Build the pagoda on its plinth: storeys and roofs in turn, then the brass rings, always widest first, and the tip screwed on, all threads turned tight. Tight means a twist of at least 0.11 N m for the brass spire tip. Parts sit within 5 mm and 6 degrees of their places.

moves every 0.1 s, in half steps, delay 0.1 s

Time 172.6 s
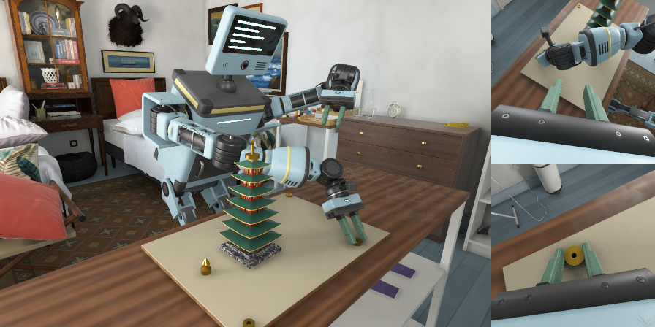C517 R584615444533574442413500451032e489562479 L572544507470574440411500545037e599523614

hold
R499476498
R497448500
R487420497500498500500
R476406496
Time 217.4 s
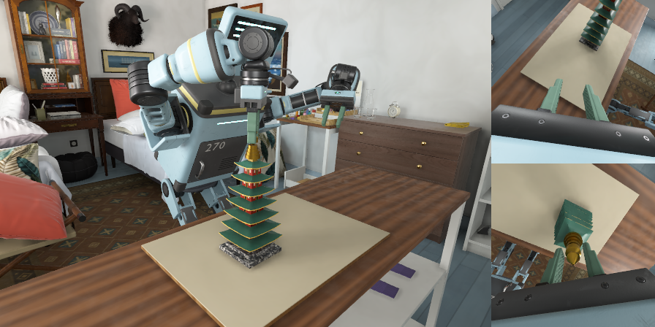C517 R507541434500600500505500400033e438512457 L572544507470574440411500545037e599523614

R500500500502394499500
R500500500500394500500e500504497
R500502500500396500500
R500500500501396502500
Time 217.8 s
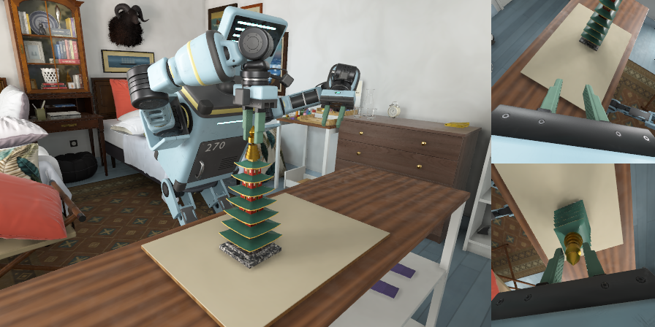C517 R507541434500600500574500433033e438513456 L572544507470574440411500545037e599523614

R499500498501396502500
R500500500503396500500
R500500500503394500500e502504499
R500500500500394500500e495490504
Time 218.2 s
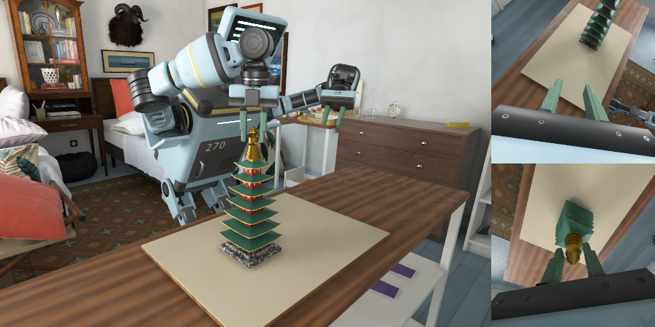C517 R507542434500600500600500505033e438515455 L572544507470574440411500545037e599523614

R500500500500396500500
R500500500501396502500
R500500500501402502500e502504499
R500500500502438499500
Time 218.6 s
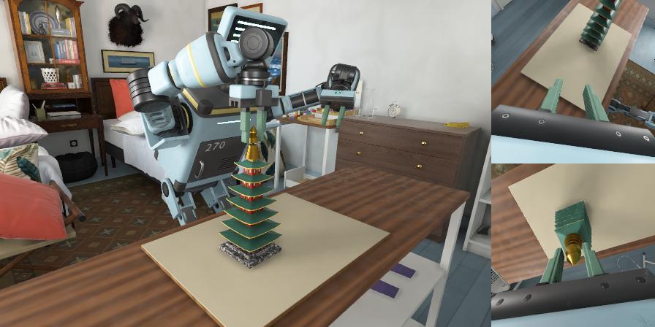C517 R507542434500600500568500573033e438515455 L572544507470574440411500545037e599523614

R500500500
hold
R500500500498500501467
R500500500
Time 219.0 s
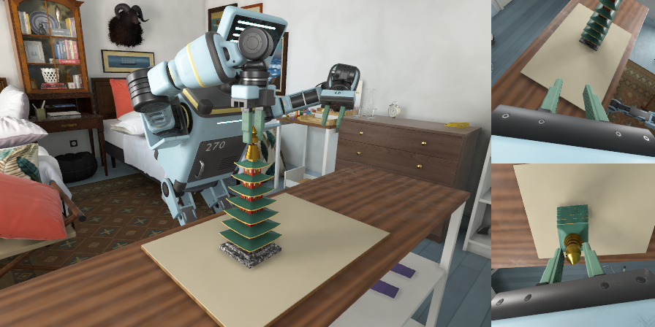C517 R507542434500600500561500579029e438515455 L572544507470574440411500545037e599523614

R500500500500500500500
hold
R500500500500504500500
R500500500500516500500
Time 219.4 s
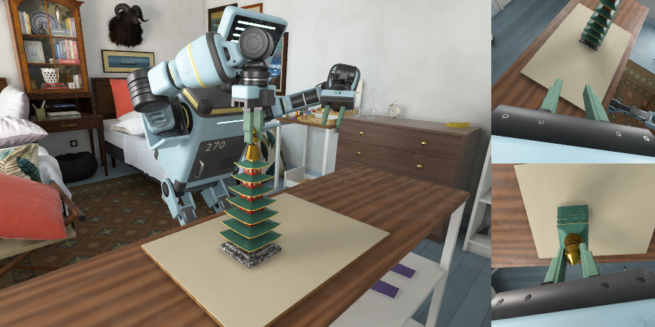C517 R507542434500600500562500579024e438515455 L572544507470574440411500545037e599523614

R500502500500534500500
R500502500500566500500
R500502500500596500500e498490504
R500502500499610498500
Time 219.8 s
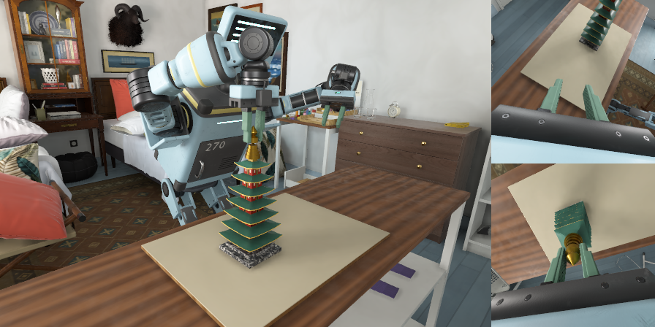C517 R507542434500600500591500542024e438514456 L572544507470574440411500545037e599523614

R500502500497612500500
R500502500498612501500
R500502500500612500500e497488505
R500502500499612498500
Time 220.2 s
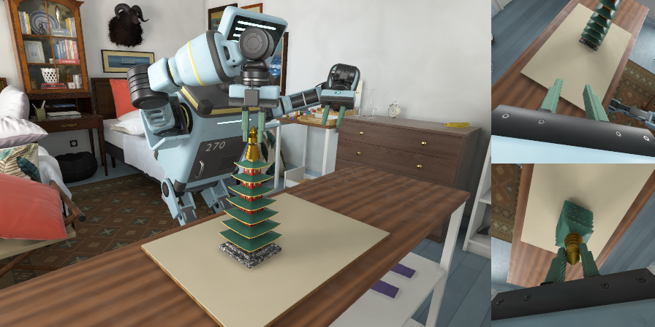C517 R507542434500600500592500461024e437512456 L572544507470574440411500545037e599523614

R500500500498612501500
R500500500498612501500
R500500500497612500500e495486507
R500500500497610500500
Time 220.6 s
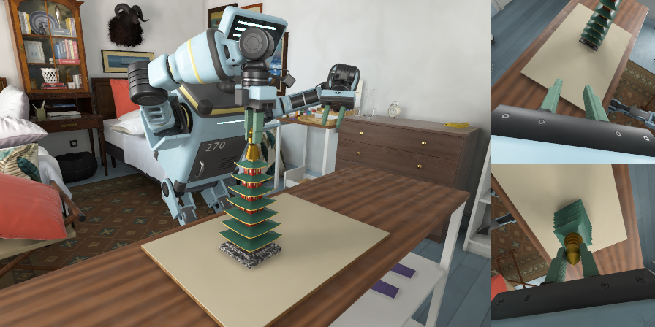C517 R507542434500600500532500405024e437510457 L572544507470574440411500545037e599523614

R500500500497610500500
R500500500497612500500e498486507
R500500500497612500500
R500500500497612500500
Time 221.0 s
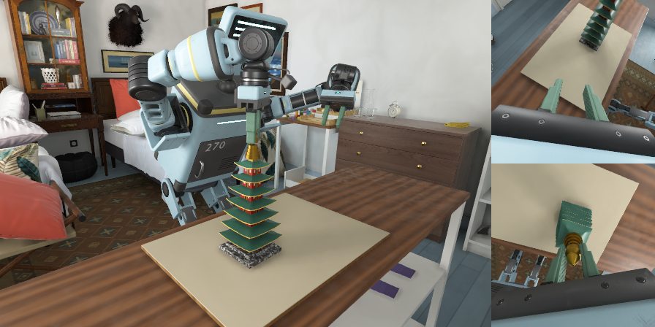C517 R507542434500600500443500418024e437507459 L572544507470574440411500545037e599523614

R500500500498612501500e500484510
R500500500498612501500
R500500500498612501500
R500500500498612501500
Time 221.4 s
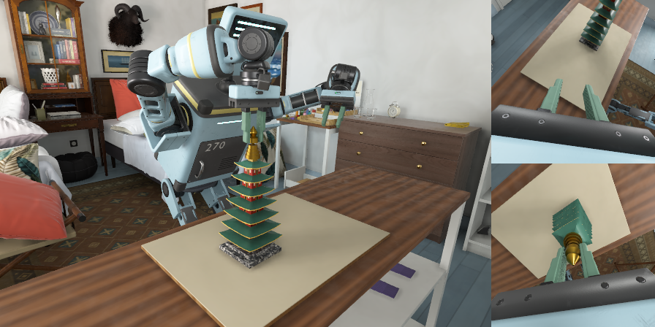C517 R507542434500600501403500477024e437504460 L572544507470574440411500545037e599523614

R500500500498612501500e500480513
R500500500498612501500
R500500500498612501500
R501500502498612501500
